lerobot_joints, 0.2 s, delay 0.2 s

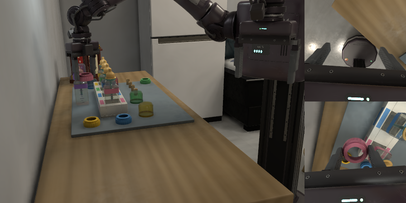R joints -36 146 -3 71 -48 56 -150, 526 -531 162, 1 0 -100, -99 13 -1, 56. L joints 140 17 -125 90 -75 47 154, 502 104 230, 0 0 -100, 0 -100 0, 110. Torso joints 572. Base. Camera 1180 332 384, -73 -61 -30, -63 77 -3
{"right_j1.pos": -36.1, "right_j2.pos": 145.8, "right_j3.pos": -3.4, "right_j4.pos": 70.7, "right_j5.pos": -47.8, "right_j6.pos": 55.9, "right_j7.pos": -150.3, "right_grip.pos": 50, "left_j1.pos": 140.0, "left_j2.pos": 17.4, "left_j3.pos": -124.7, "left_j4.pos": 90.1, "left_j5.pos": -74.7, "left_j6.pos": 46.8, "left_j7.pos": 154.2, "left_grip.pos": 100, "t1.pos": 572.3, "forward.pos": 0.0, "left.pos": 0.0, "turn_left.pos": 0.0}

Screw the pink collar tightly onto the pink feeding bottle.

{"right_j1.pos": -23.4, "right_j2.pos": 146.5, "right_j3.pos": -2.0, "right_j4.pos": 81.0, "right_j5.pos": -59.1, "right_j6.pos": 55.0, "right_j7.pos": -167.3, "right_grip.pos": 45, "left_j1.pos": 139.8, "left_j2.pos": 17.4, "left_j3.pos": -124.7, "left_j4.pos": 90.1, "left_j5.pos": -74.6, "left_j6.pos": 46.6, "left_j7.pos": 154.3, "left_grip.pos": 100, "t1.pos": 573.3, "forward.pos": 0.0, "left.pos": -0.1, "turn_left.pos": 0.0}
